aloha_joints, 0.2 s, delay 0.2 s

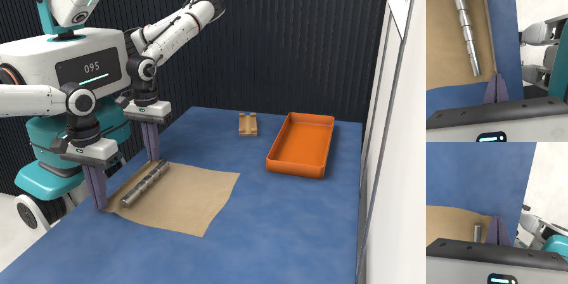R joints 118 49 -117 133 -80 74 -23, 324 -187 20, -1 0 -100, -98 -18 0, 2. L joints 119 18 -111 128 106 -65 21, 283 48 21, -1 0 -100, -99 -17 1, 2. Torso joints 289. Base. Camera 939 -599 515, -50 73 -45, 84 54 -5
[2.070, 0.319, -1.944, 2.230, 1.855, -1.136, 0.359, 0.02, 2.062, 0.863, -2.046, 2.318, -1.391, 1.298, -0.396, 0.01, 0.289, 0.000, 0.000, 0.000]

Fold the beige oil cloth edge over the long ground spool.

[2.080, 0.374, -1.918, 2.141, 1.915, -1.218, 0.221, 0.03, 2.072, 0.818, -1.999, 2.192, -1.323, 1.347, -0.478, 0.03, 0.289, 0.000, 0.000, 0.000]
